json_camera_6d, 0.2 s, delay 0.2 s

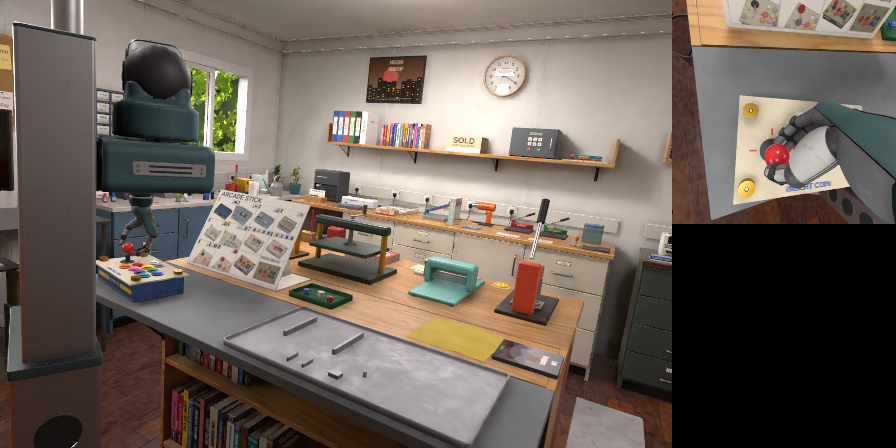R -625 70 1343, -67 74 5, 73 64 22, 27, tips 15 24 124, 24 66 125, 6 66 125. Base. Camera 452, 9 -98 -16
{"arm": {"position": [-0.625, 0.070, 1.343], "rotation": [-0.130, -0.181, 0.975, 0.733, 0.645, 0.218], "gripper": 0.027, "thumb": [0.015, 0.024, 0.124], "index": [0.024, 0.066, 0.125], "middle": [0.006, 0.066, 0.125]}, "base": [0.000, 0.000, 0.000]}

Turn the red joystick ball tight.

{"arm": {"position": [-0.625, 0.071, 1.339], "rotation": [0.549, -0.090, 0.831, 0.610, 0.723, -0.325], "gripper": 0.012, "thumb": [0.016, 0.036, 0.122], "index": [0.023, 0.059, 0.123], "middle": [0.006, 0.060, 0.122]}, "base": [0.000, 0.000, 0.000]}
